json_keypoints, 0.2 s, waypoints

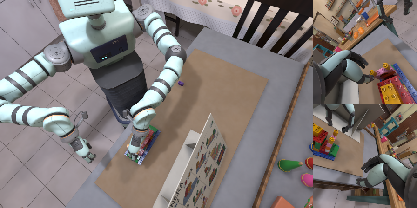R 547 -288 150, 0 0 -100, 100 -2 0, 29, tips 12 18 105, 18 59 105, 4 60 105. L 633 -124 137, 1 -6 -100, -68 73 -5, 31, tips 12 -18 105, 18 -61 105, 4 -61 105. Base. Camera 802 -76 819, -41 17 -90, 50 86 -6
{"right": {"points": [547.6, -288.3, 270.2, 522.8, -287.7, 150.3, 571.4, -288.7, 150.1], "thumb": [12.4, 18.4, 104.6], "index": [18.0, 59.4, 105.1], "middle": [3.8, 59.9, 105.1]}, "left": {"points": [631.8, -116.3, 256.7, 615.8, -105.1, 135.5, 650.6, -142.6, 138.3], "thumb": [12.4, -17.5, 104.6], "index": [17.8, -61.3, 105.3], "middle": [3.5, -61.5, 105.4]}, "base": [0.0, 0.0, 0.000]}

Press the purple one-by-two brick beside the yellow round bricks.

{"right": {"points": [548.0, -288.0, 270.5, 523.6, -287.6, 150.6, 571.5, -288.6, 150.4], "thumb": [12.4, 18.5, 104.6], "middle": [2.8, 59.7, 105.0]}, "left": {"points": [614.6, -86.1, 263.8, 593.5, -69.9, 142.3, 638.0, -117.5, 145.7], "thumb": [12.5, -10.4, 104.6], "index": [17.8, -68.3, 105.3], "middle": [3.5, -68.2, 105.4]}, "base": [0.4, 0.8, -0.001]}
